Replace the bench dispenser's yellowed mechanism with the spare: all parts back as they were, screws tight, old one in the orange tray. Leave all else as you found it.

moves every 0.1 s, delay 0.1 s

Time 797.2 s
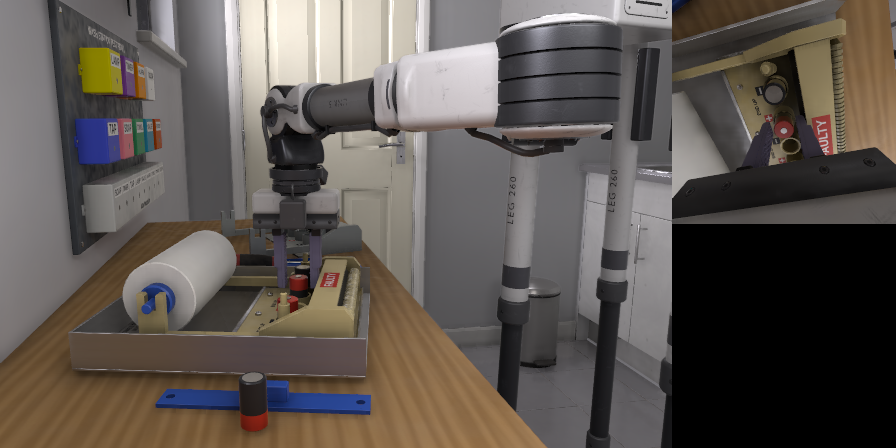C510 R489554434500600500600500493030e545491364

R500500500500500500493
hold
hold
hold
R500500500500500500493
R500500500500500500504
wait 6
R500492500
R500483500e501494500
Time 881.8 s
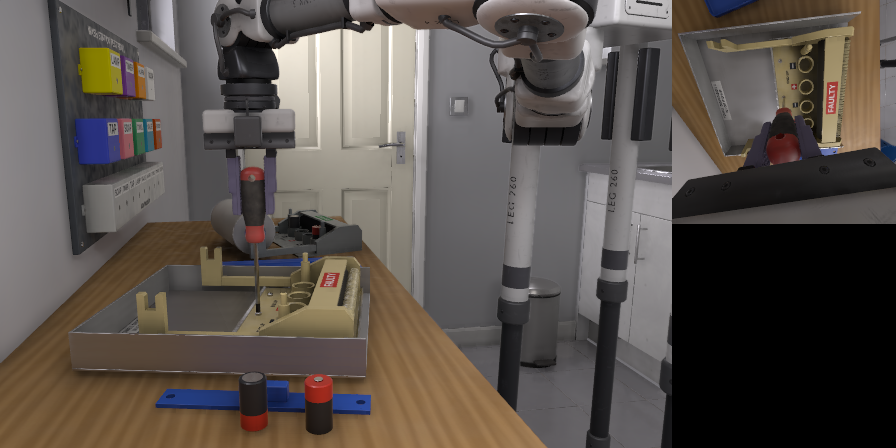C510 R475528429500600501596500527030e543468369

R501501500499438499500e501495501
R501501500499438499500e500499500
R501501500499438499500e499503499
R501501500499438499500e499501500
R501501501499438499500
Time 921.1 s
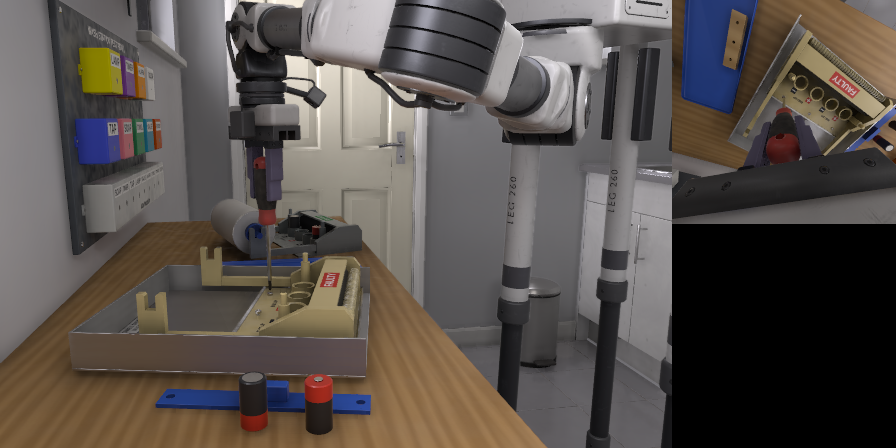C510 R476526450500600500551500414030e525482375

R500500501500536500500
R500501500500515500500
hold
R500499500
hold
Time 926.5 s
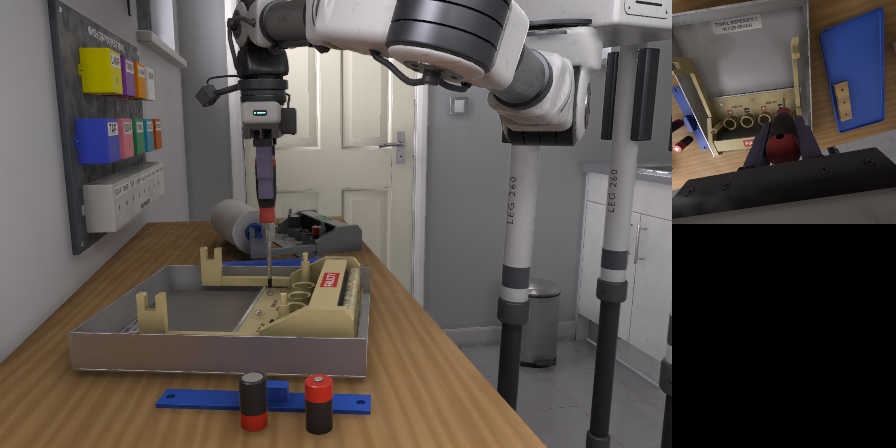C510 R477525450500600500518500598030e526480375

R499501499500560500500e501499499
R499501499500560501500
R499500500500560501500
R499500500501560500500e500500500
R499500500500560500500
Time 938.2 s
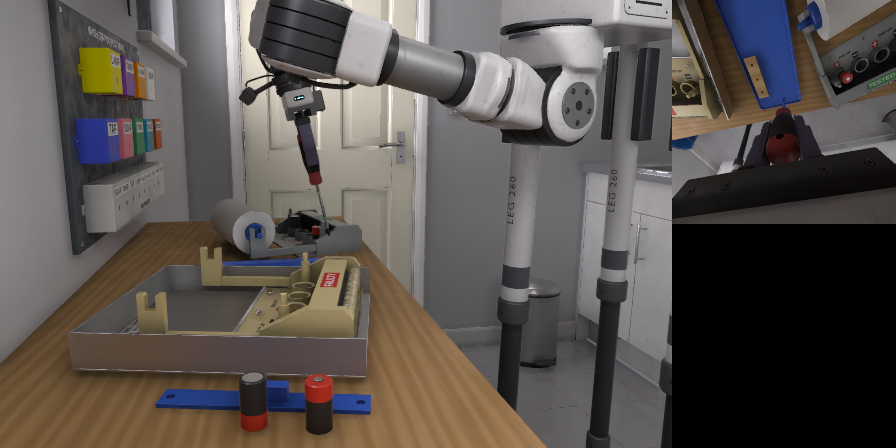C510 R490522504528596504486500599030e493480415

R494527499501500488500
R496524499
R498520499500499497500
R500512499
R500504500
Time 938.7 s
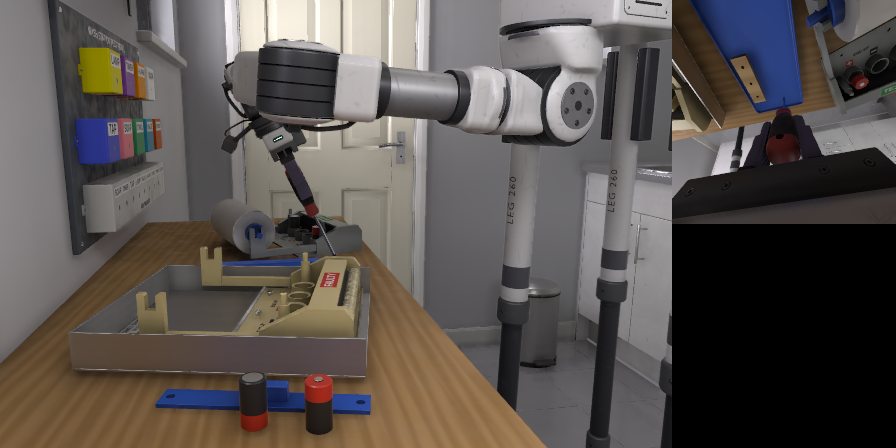C510 R488534504542590505486501599030e492489416

hold
hold
R491503500500500503507
R482508499500500506500
R474514498499500509500e499502502
R470521496499500512500
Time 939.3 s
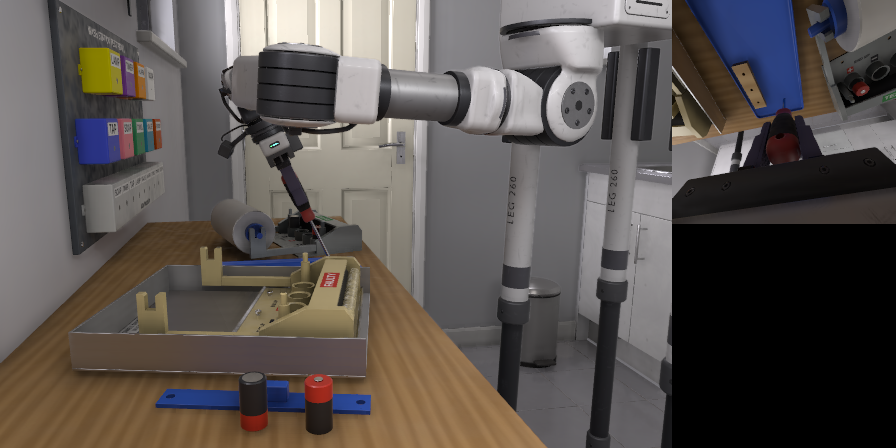C510 R483536504539592506486500599031e491489416

R469527496499500513500
R470530496498500513500
R472533497498500513500
R475534497498501514500
R480534498499500513500
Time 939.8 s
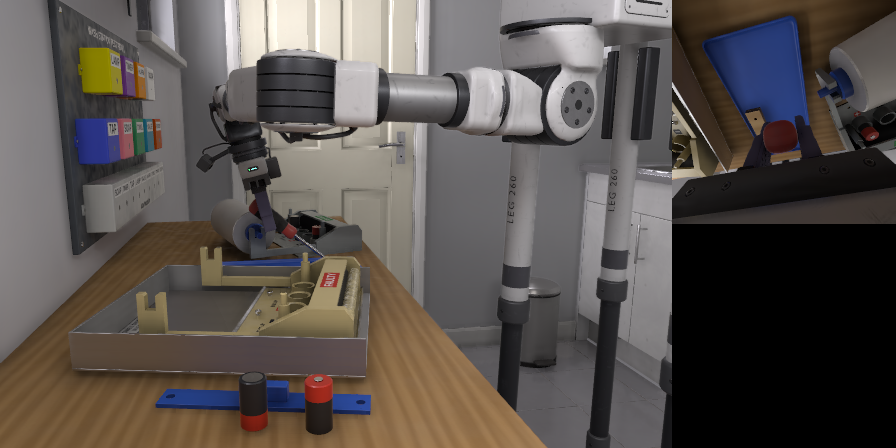C510 R468551502518598502486500599031e491492417

R485533498499500512500
R489530498499500510500
R492524499499500508500
R496514500500500505500
hold
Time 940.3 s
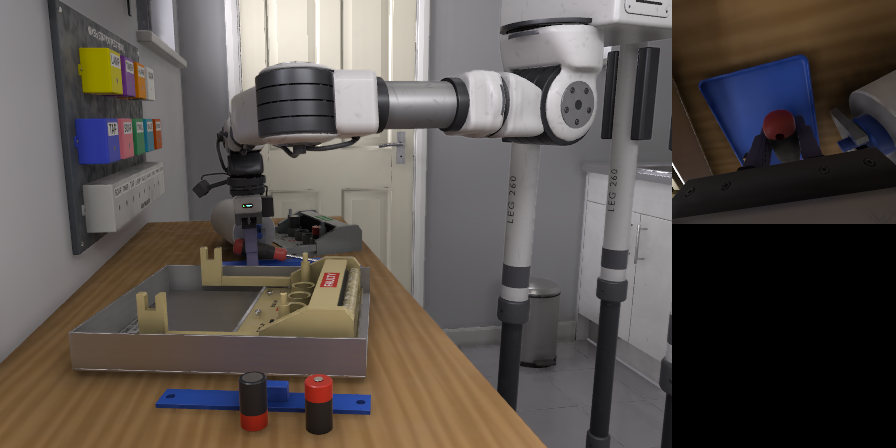C510 R462565501501600500486500599031e491495416

hold
hold
R500500500500500500510
hold
hold
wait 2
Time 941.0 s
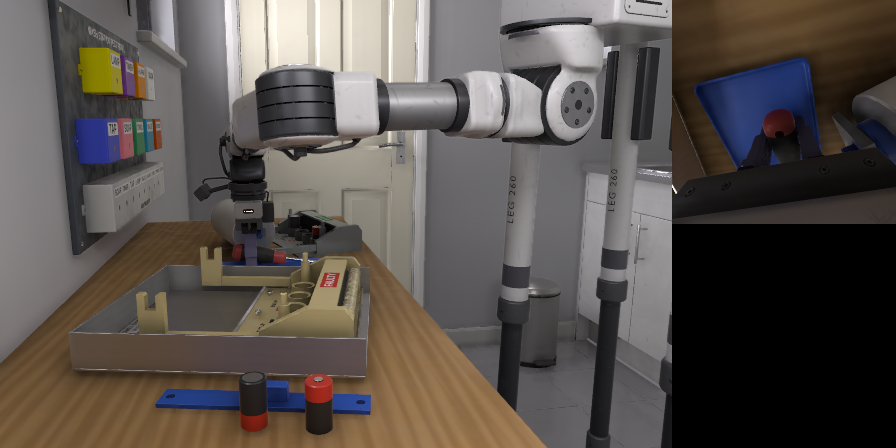C510 R462566501500600500486500599037e491495416

hold
R500495500
R500487500
R500481500
R500479499
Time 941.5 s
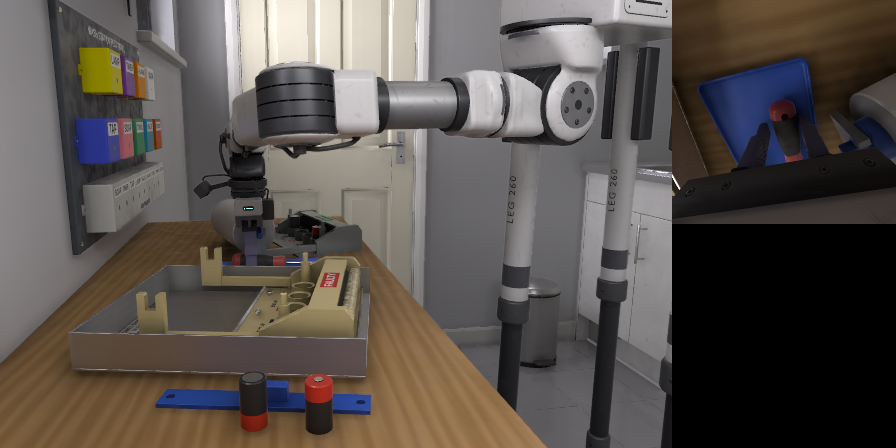C510 R462563501500600500486500599041e491493416

R500483500
R500491500
hold
hold
R499490500500500500478
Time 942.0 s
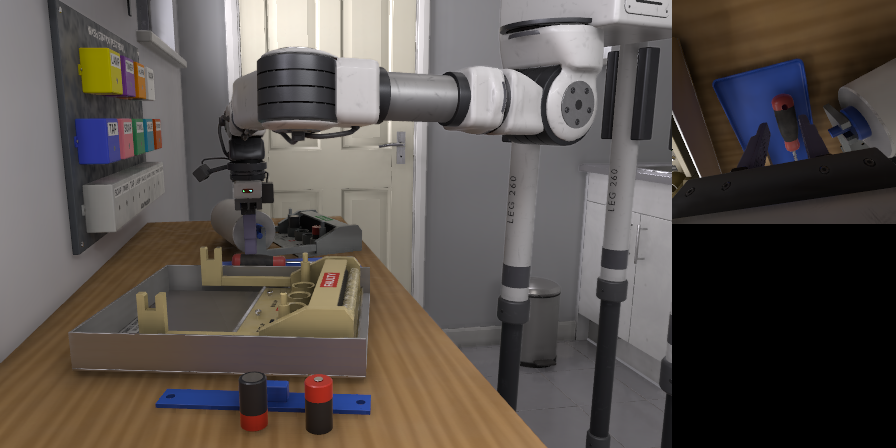C510 R462557501500600500486500599041e492491416

R500478499
R501463495
R503457489500501500500e506482490
R506461476499503500500
R510472463499505500500
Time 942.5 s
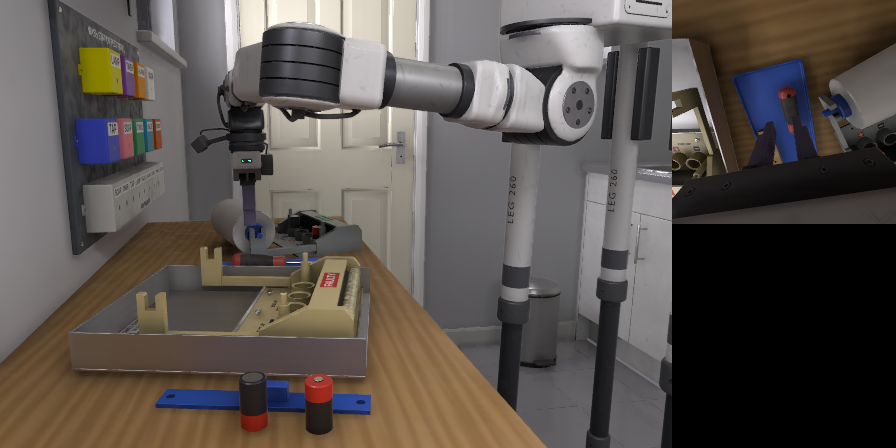C510 R463540496500600500487500599019e494483411

R512484454500506500500
R514493451500506499500
R514499450500506499500
R514501449500506499500
R514502449500506500500e535507459
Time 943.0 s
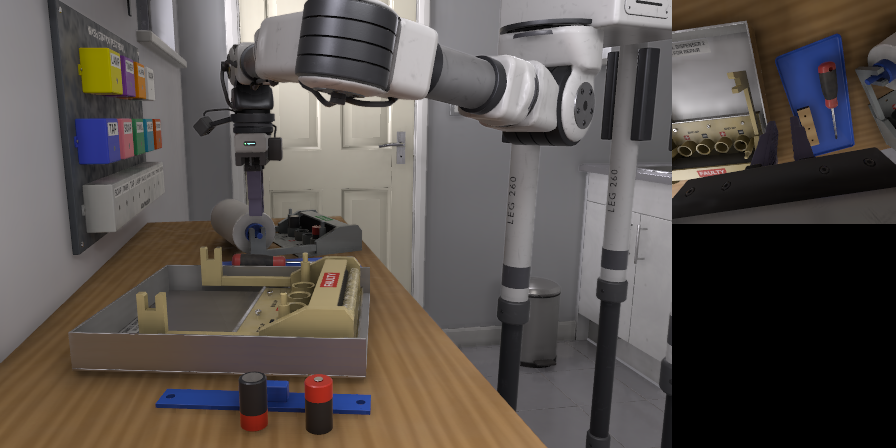C510 R470536471500600500498500600019e509481390

R513505450500505500500
R512514456500505500500
R510525464500504500500
R507535477500503500500
R503540488
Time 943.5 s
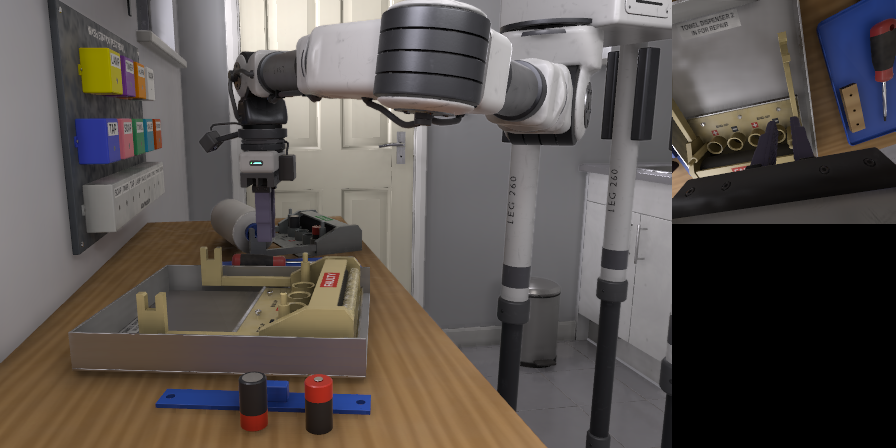C510 R476546451500600501506499600019e525488375

R501536496
R500528499
R500516500
hold
hold
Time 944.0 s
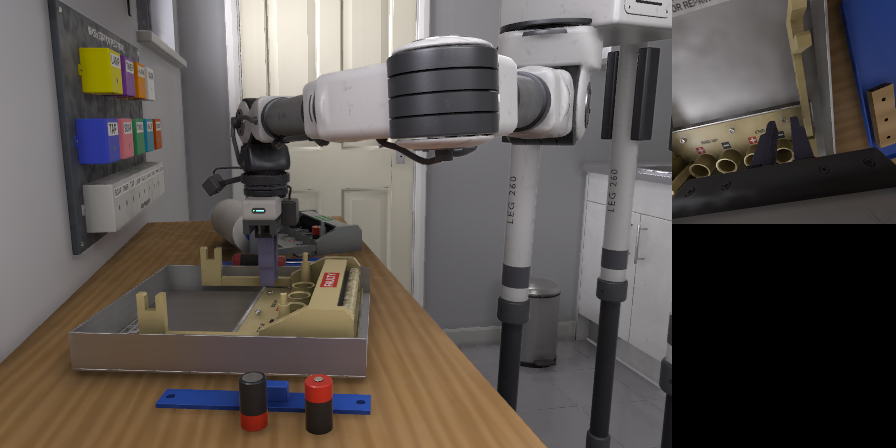C510 R476558450500600500506500600019e525494374

hold
R500504500
R500507500
R500509500
R500508500
R500507500
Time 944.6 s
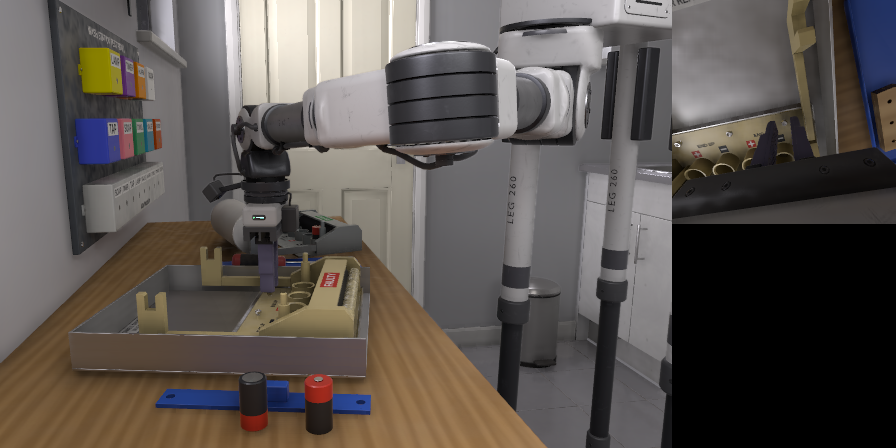C510 R476561450500600500506500600019e525495374

R500506500
R500504500
hold
hold
R500500500500500500481
hold
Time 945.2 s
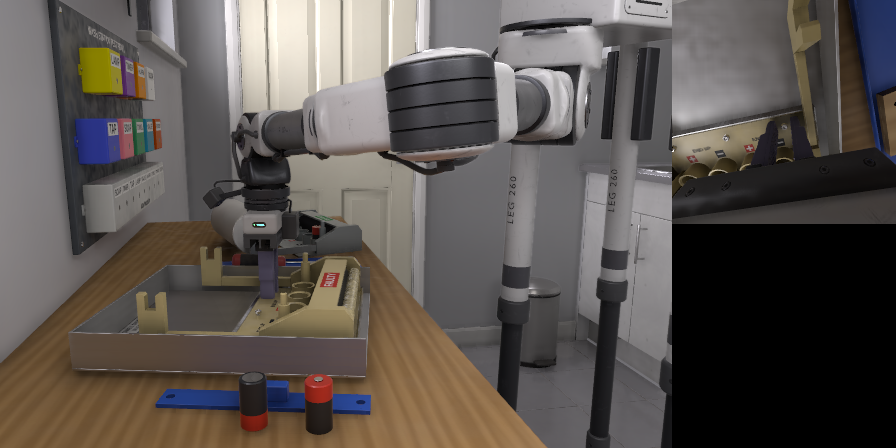C510 R476562450500600500506500600019e525496374

hold
hold
hold
hold
R500498500499476499500e498504502
R500497500499456499500
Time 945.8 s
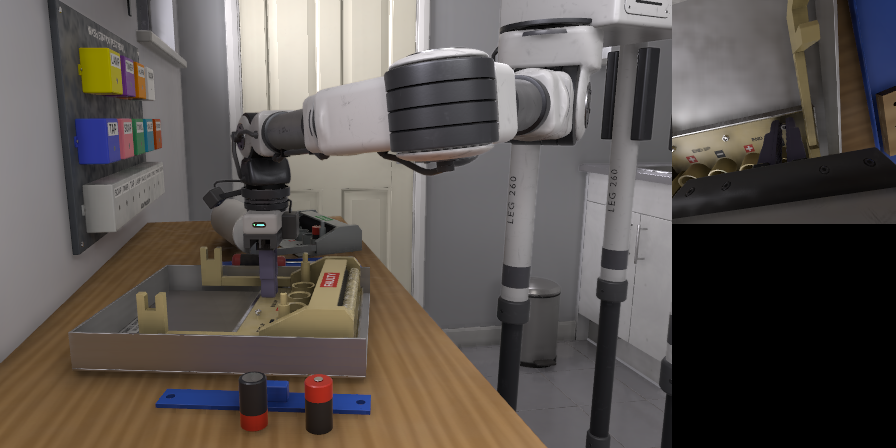C510 R476562450500600500504500600008e525497374

R500497500500463500500
hold
R500497500500497500500
hold
hold
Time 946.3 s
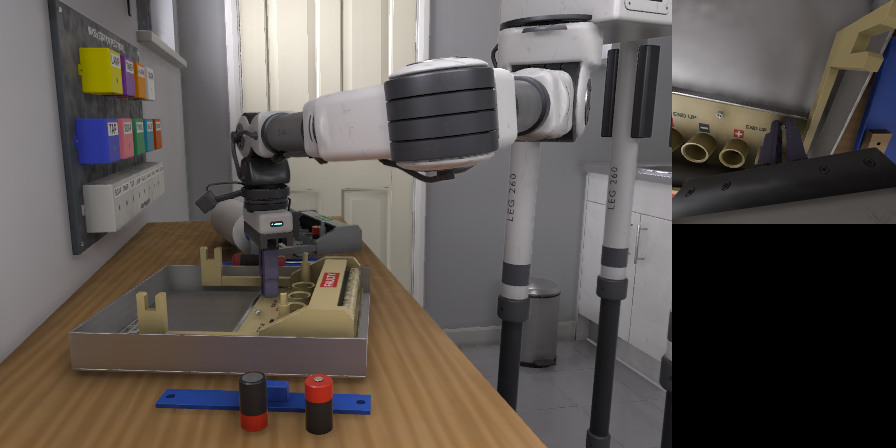C510 R476562450500600500463500593008e525498374

R500498500500476500500
R500498500500451500500
R500498500499437500500
R499498500499440499500e499506501
R499498500499461499500
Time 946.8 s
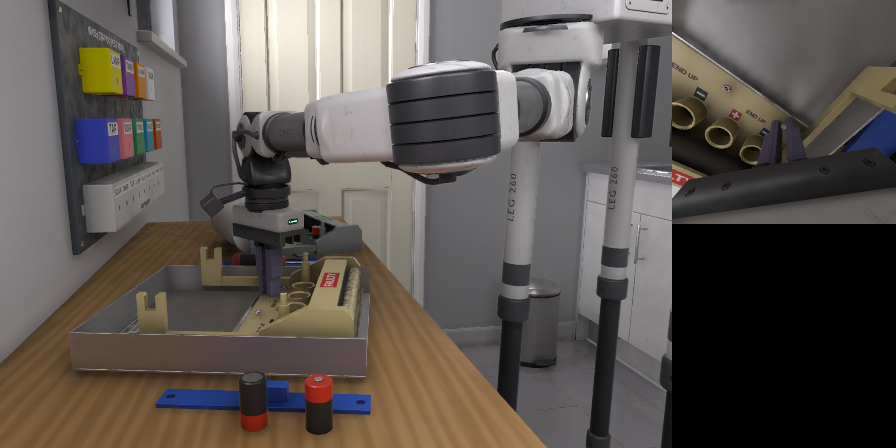C510 R476562450500600500414500552008e525499374

R499498500500484500500
hold
hold
R499499500500486500500
R499499500500472500500
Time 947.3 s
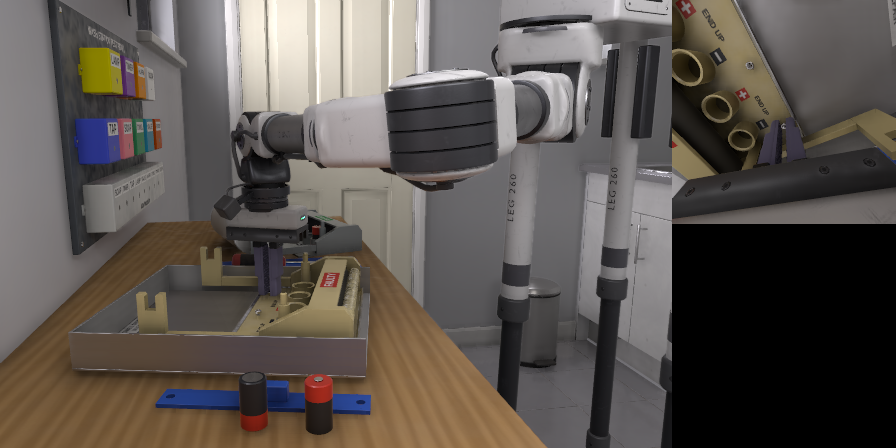C510 R476562450500600500404500528008e525500374

R499499500500465500500
R499498500500467500500
R499498500500478500500
hold
hold
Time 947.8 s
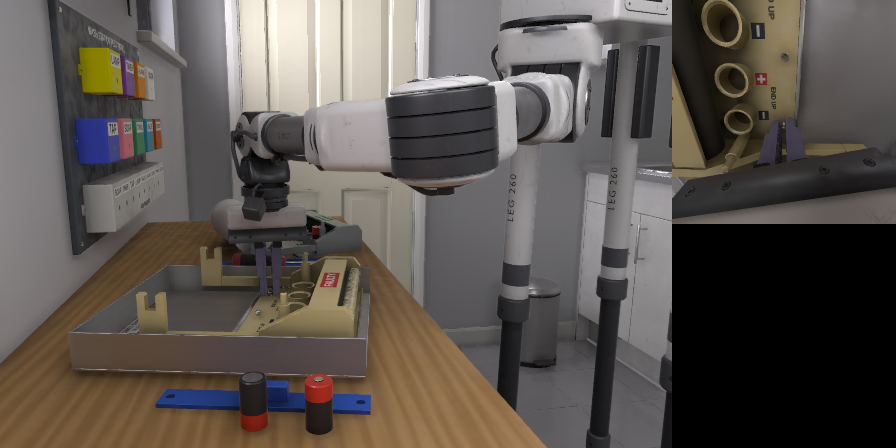C510 R476562450500600500402501480008e525501374

hold
R499498500500501501510
R499498500500501501507
hold
hold
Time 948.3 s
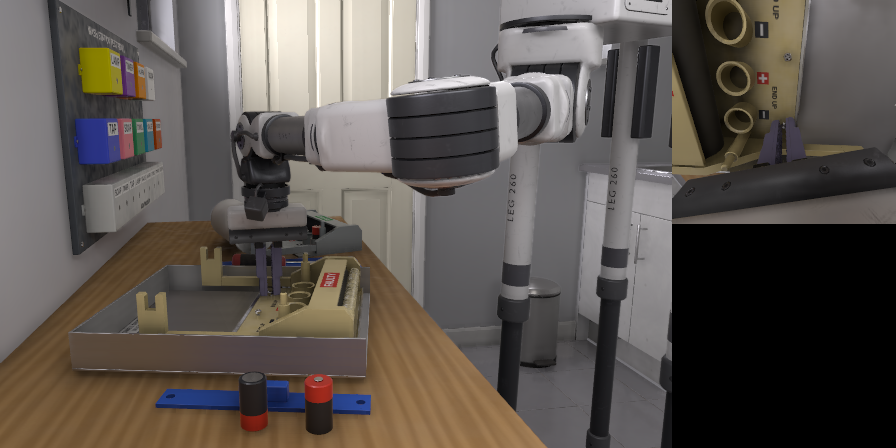C510 R476562450500600500402500480008e525501374

hold
hold
R500501500
R501502500
R501503500
hold
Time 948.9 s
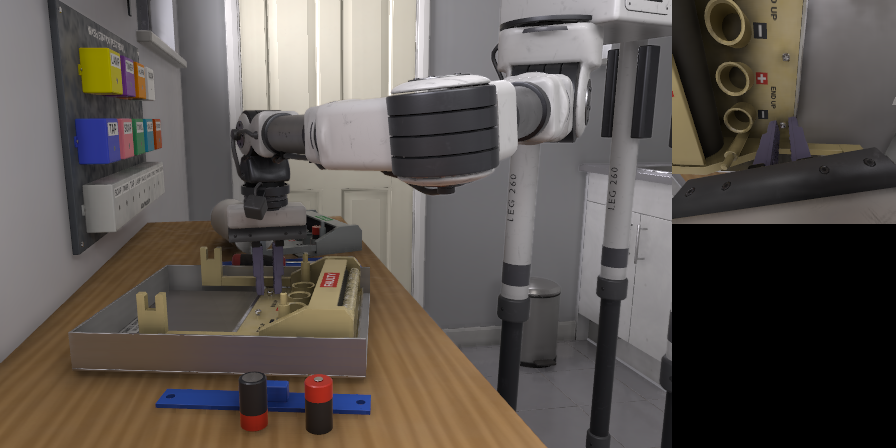C510 R476562450500600500402500480015e526501374

R500501500500513500500
R500501500500536500500
R500501500500555500500e498497502
R500501500500562500500
R500501501500563500500
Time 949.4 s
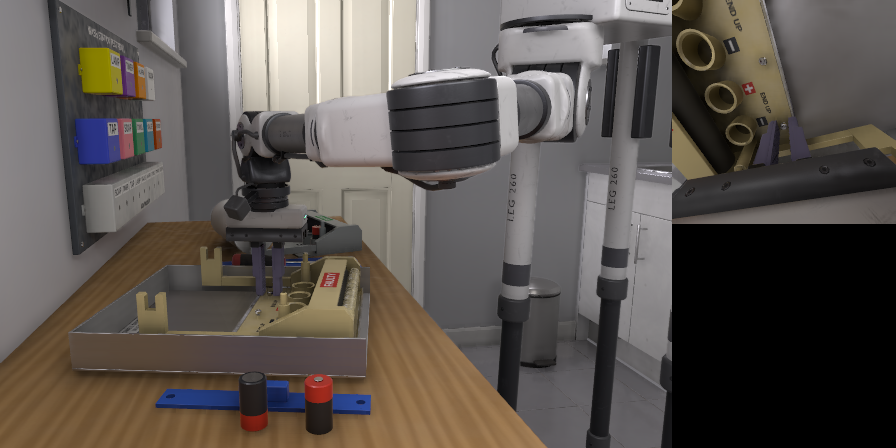C510 R476562450500600500406500533014e525500374

R500501501500563500500
R500501501501563500500
R501501500501563500500
R501501500501563500500e500497500
R500501500500563501500
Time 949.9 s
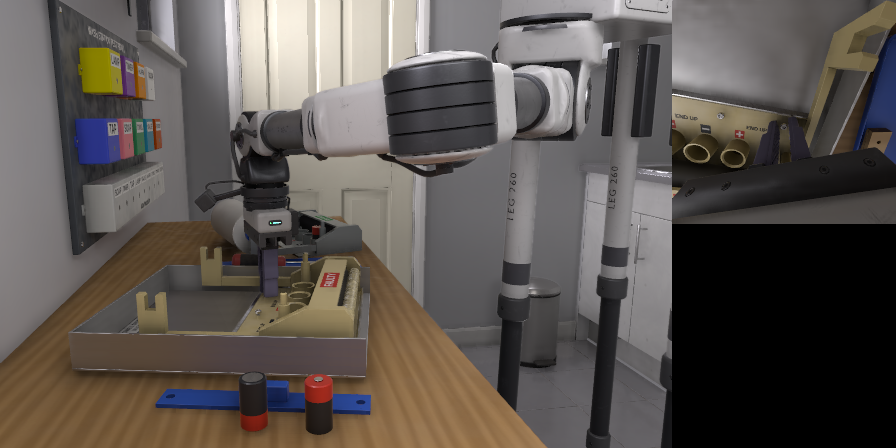C510 R476562450500600500487500599015e525496374

R499500500500562501500
R500499500500562501500
R500499500501563500500
R498500501501563500500e499498500
R498501501501550500500
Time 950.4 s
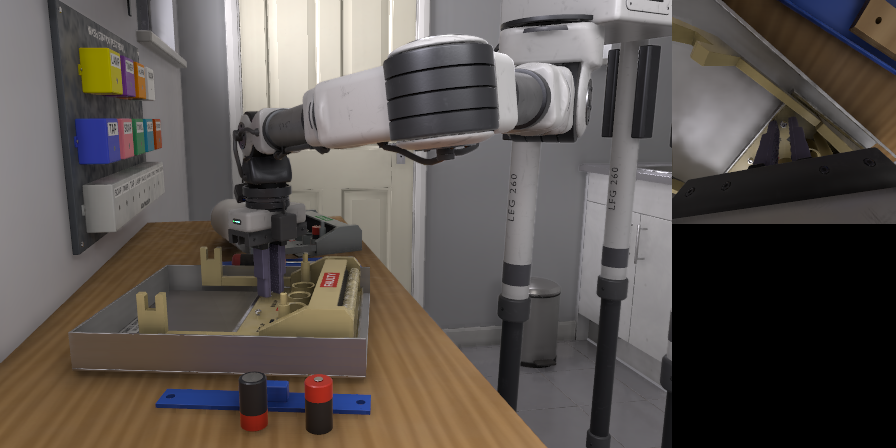C510 R477562450500600500582500557015e524493374

R500501500500526500500
R500501500500508500500
hold
hold
R500501500501499500486
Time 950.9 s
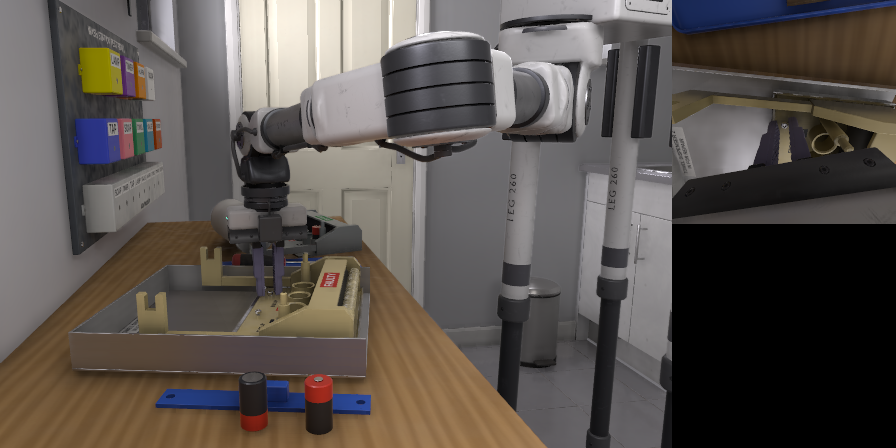C510 R476562450500600499597500526014e524493375

hold
R500501500500500500500
hold
hold
hold
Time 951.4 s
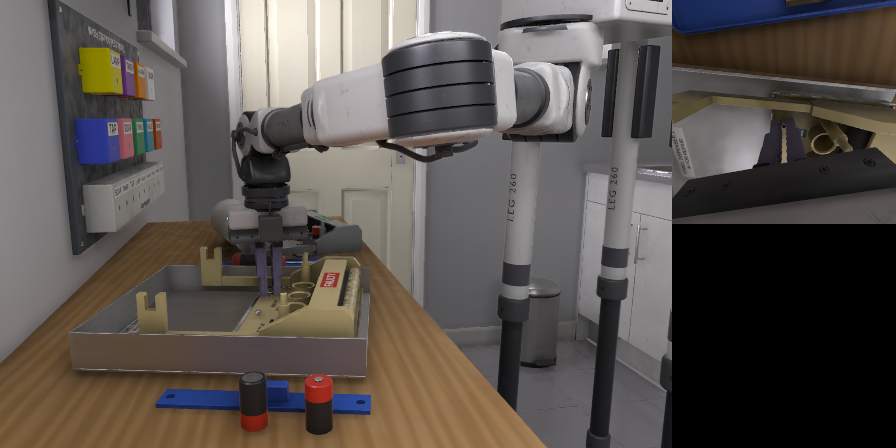C510 R476562450500600500597500525008e524493374

hold
hold
R499501500500475500500
R499500500500450500500
R499499500500437500500e501505499
R499499500500440500500
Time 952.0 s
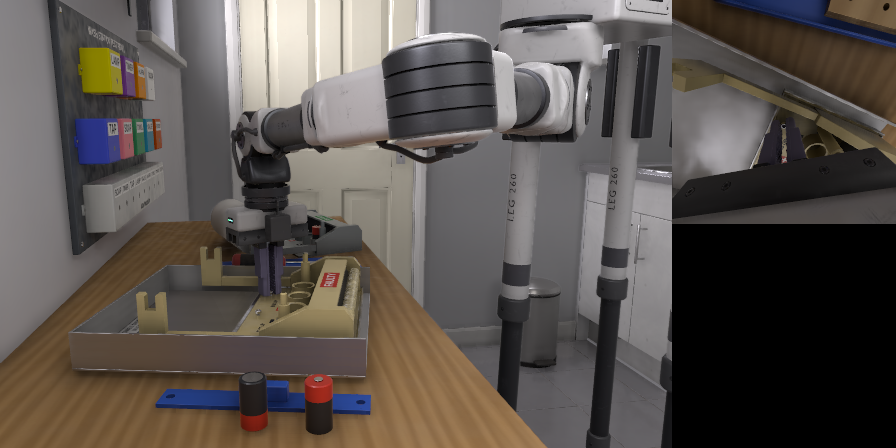C510 R476562450500600500570500571008e525494374

R499498500500460500500
R499499500500483500500
R499499500500496500500
hold
R499498500
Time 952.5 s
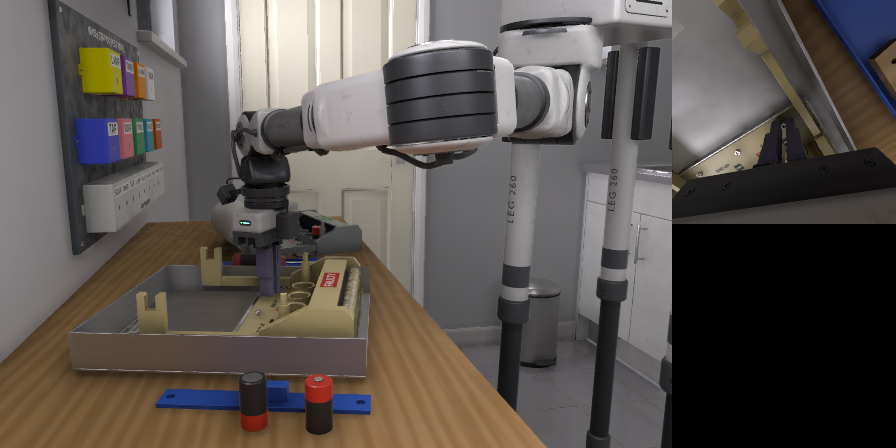C510 R476562450500600500541500591008e525495374

R499494500
R499488500
R499477500
R499465500
R501459501499499500500
R501471501
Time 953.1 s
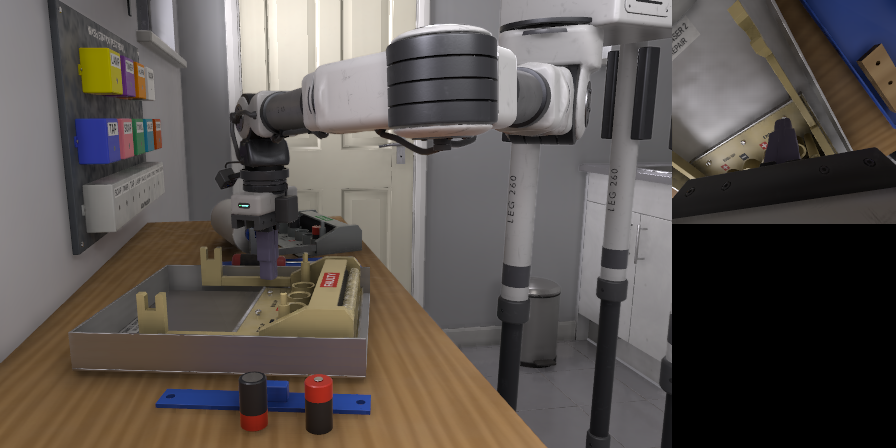C510 R476552450500600500541500591000e525488374

hold
hold
R500500500500508500519
R500499500500519500500
R500499500500532500500
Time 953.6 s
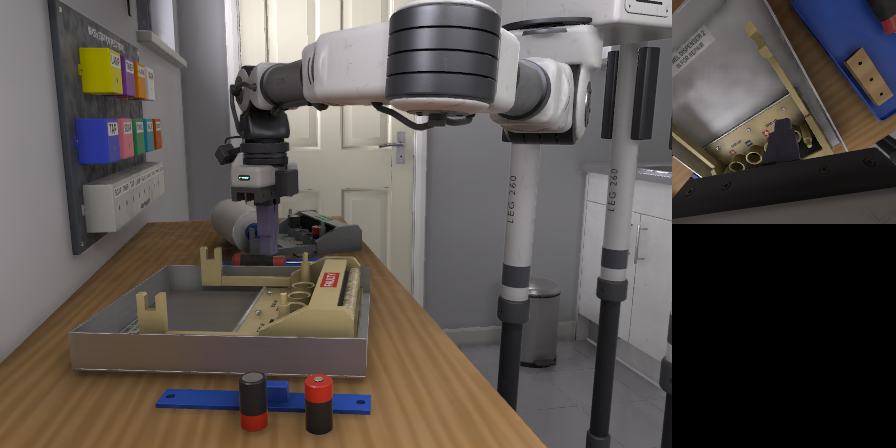C510 R477546450500600500547500589000e525486375

R499500500500542500500
R499500500501550501500
R500500500501554501500
R500500499500555500500
R500500499500555500500
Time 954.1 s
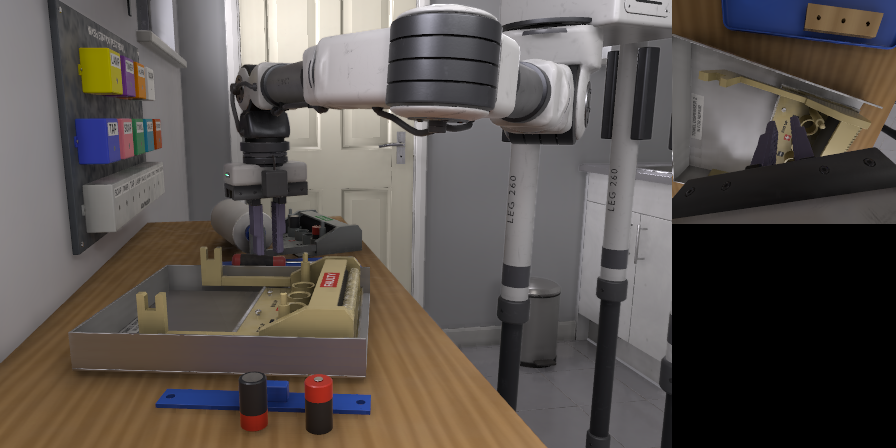C510 R477546450499600500596501528019e525488374

R500500500500555500500
R500500500500556500500e500507499
R500500500500556500500
R499501500501555500500
R499502499500555500500
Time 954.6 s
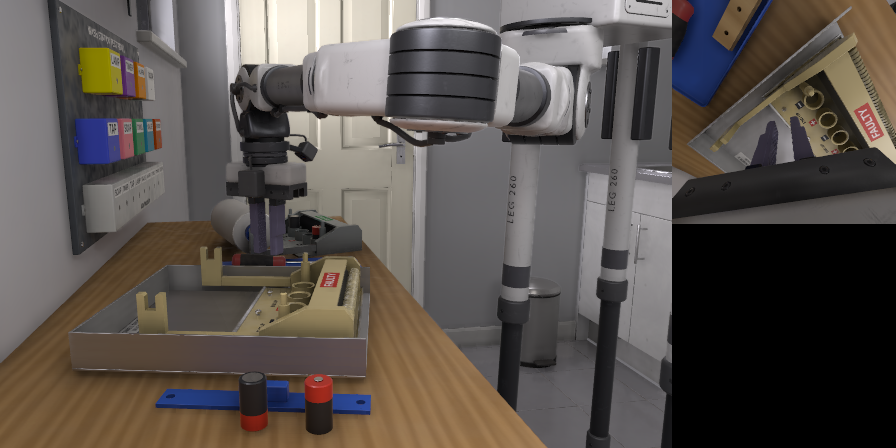C510 R476546450500600500577500436019e525491374

R500504499500555500500
R500512500500552500500
R500520500500546500500
R500525500500530500500
R501525500500515500500
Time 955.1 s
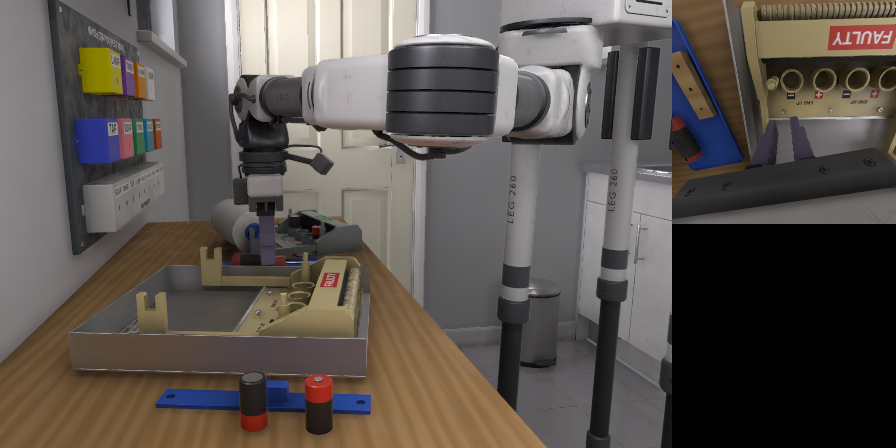C510 R476552450500600500500500400019e525495374

R501517500
hold
hold
hold
hold
hold
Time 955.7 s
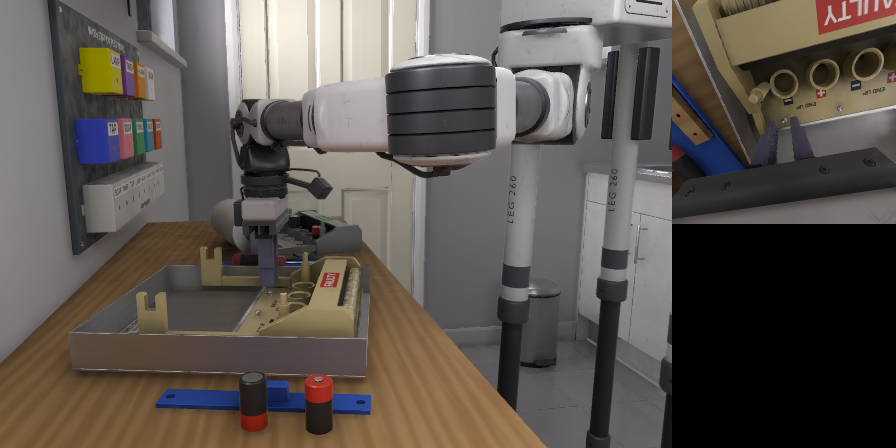C510 R476558450500600500493500400019e525497374

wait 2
R500505499
R500509499e501509500
R500510500
R500509500
R500506500
hold
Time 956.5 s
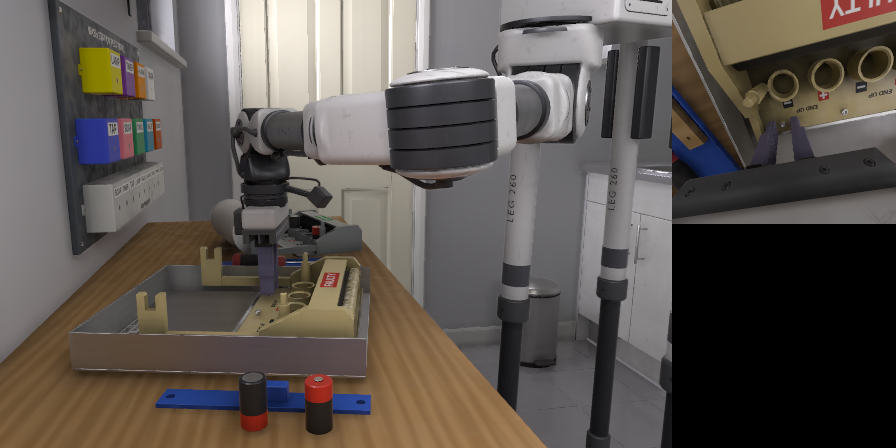C510 R476562449500600500493500400019e525500374

hold
R500500500501500500481
hold
hold
hold
hold
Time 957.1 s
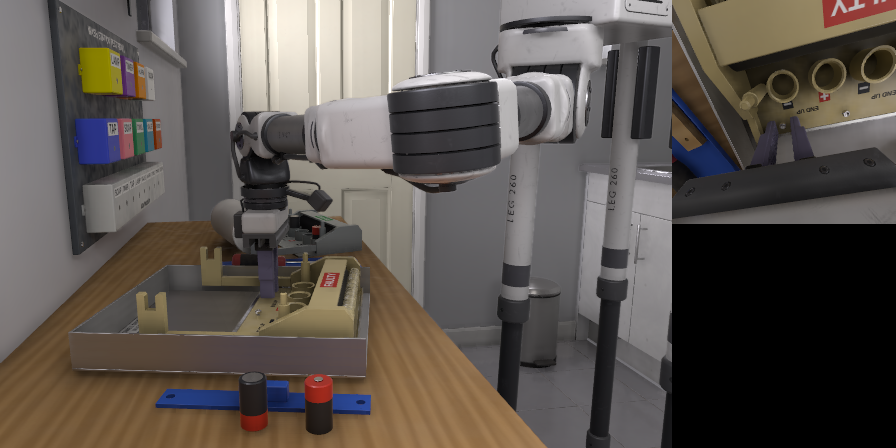C510 R476562450500600501493501400009e525501374

hold
hold
hold
R500500499499478500500
R500500499499456500500
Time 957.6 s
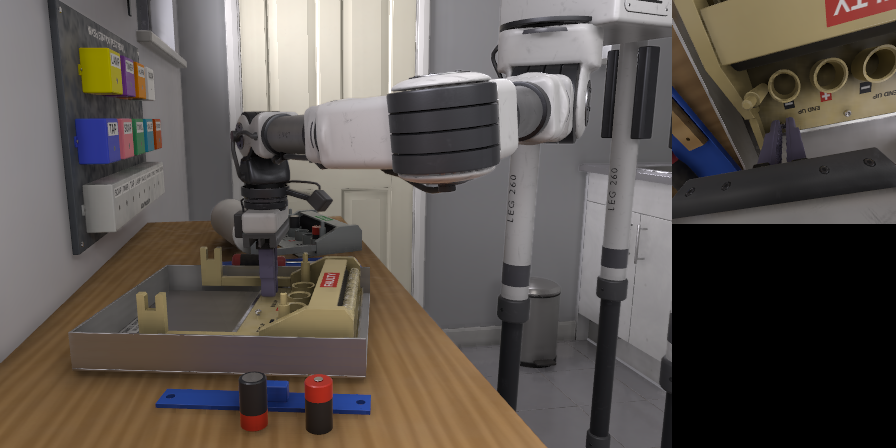C510 R476562450500600501503501400008e526501374

R500500499499445500500
R500500499499444499500e501506499
R500500499499444499500
R500500499499444499500e501507499
R500500499499444500500
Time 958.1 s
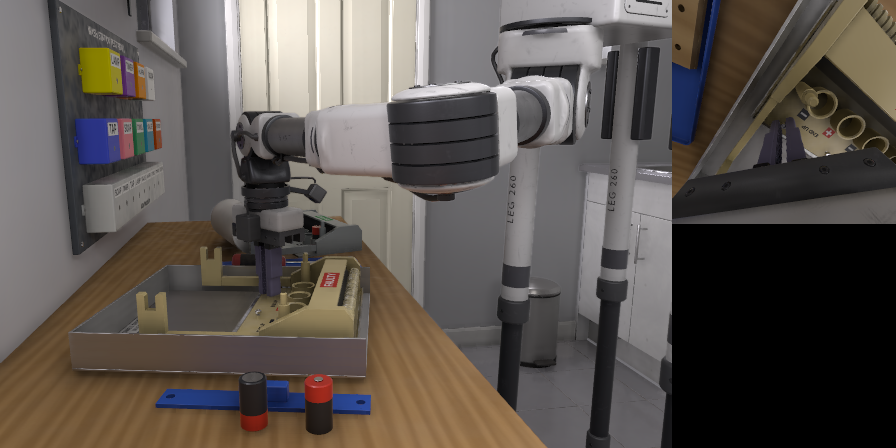C510 R476562450500600500584500446008e526503374

R500499499500444499500e501509501
R500499499500444499500
R500499499500444500500
R500499499499444500500e500509502
R500499499499444499500
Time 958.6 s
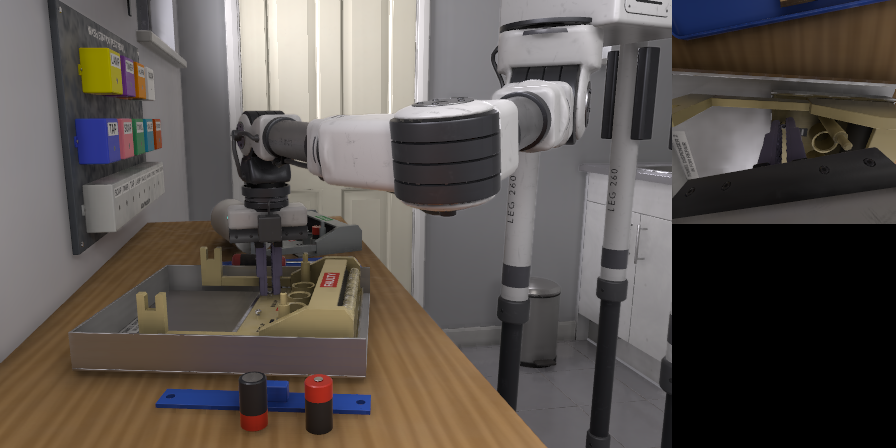C510 R477562450500600500592500540008e526507374

R499499499499444499500
R500499499499444500500
R500499499499444500500e501509501
R500499500500448500500
R500500500500466500500
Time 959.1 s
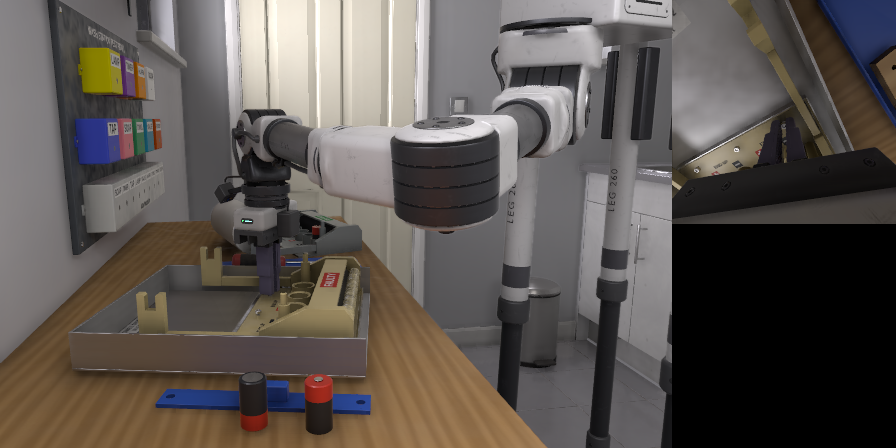C510 R476561450500600500519500598008e526512375

R500500500500486500500
hold
hold
R500495500
R500489500
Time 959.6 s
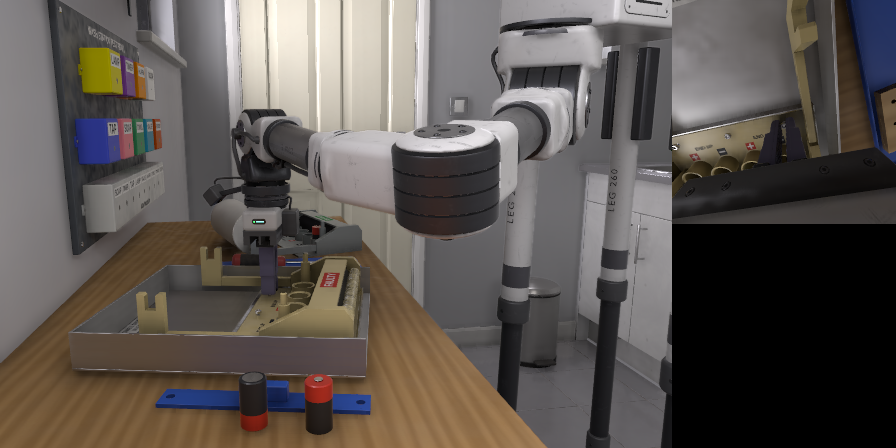C510 R476561450500600500507500600008e527512375

R500480500
R500473500e495476500
R500460501e495462498
R502452504500498500500e494459500
R510455516500494500500
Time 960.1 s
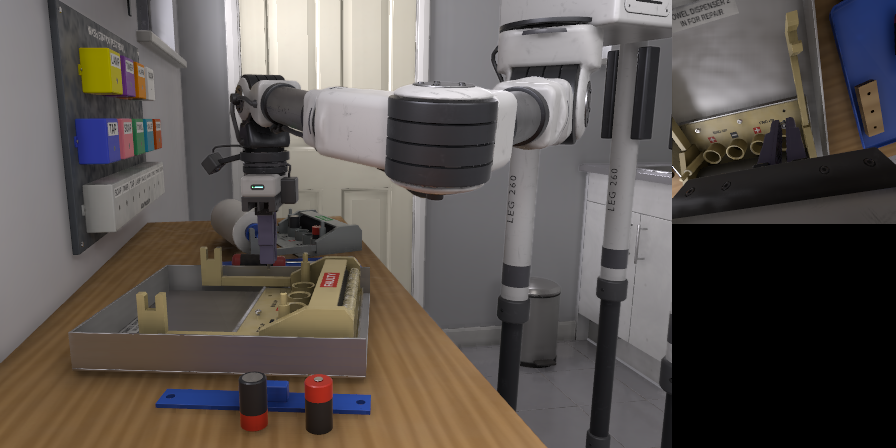C510 R477544450499600500506500600008e524498375

R518467530500490499500e484460513
R524482542500487499500
R528493547499485499500
R529500549500484499500
R528503548500484500500
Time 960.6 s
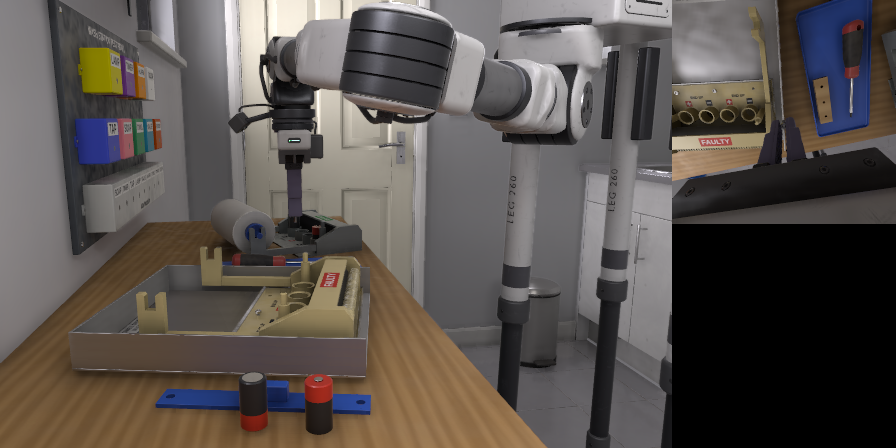C510 R488535471500600499484501599008e513484385

R527510546500485500500
R524518541500487500500
R517530530501491500500e480511525
R511538518501494500500e487519515
R506538508e493521506
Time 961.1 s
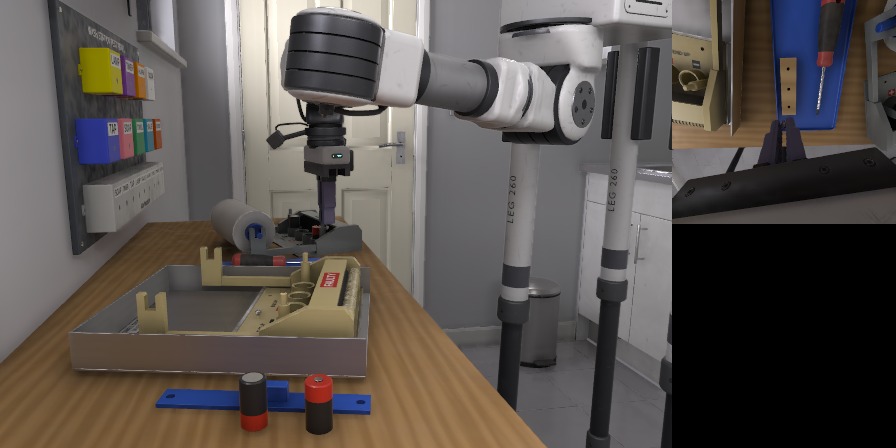C510 R498546489500600500465500594008e501486399

R502531503
R500518501
hold
hold
hold
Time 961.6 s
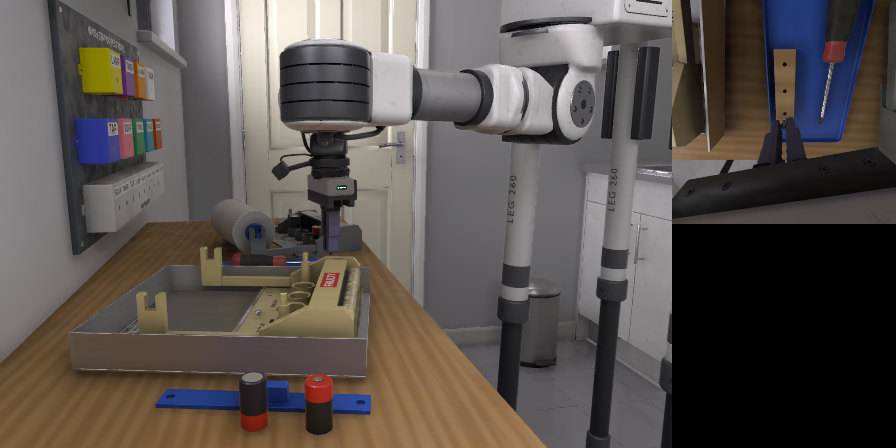C510 R499555490500600500464500593008e500490400

hold
R500506500
R500513500
R500515501
R500513501
R500510500
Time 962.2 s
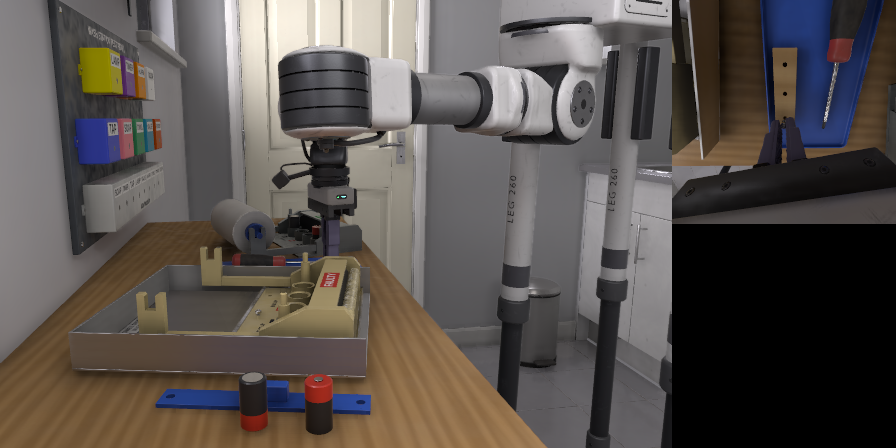C510 R498560490500600500464500593008e499493400

R500508500
hold
hold
hold
R500503499
R500505499
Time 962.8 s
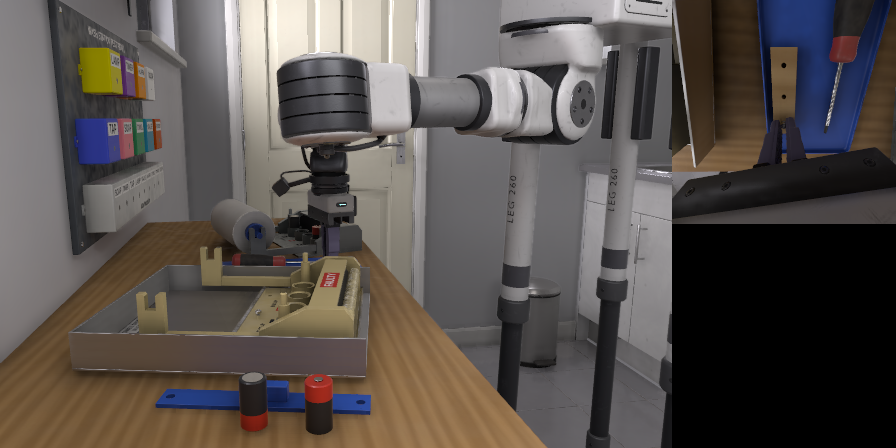C510 R498562490500600500464500593008e499494401

R500504500
hold
hold
R500503500500500499511
hold
hold
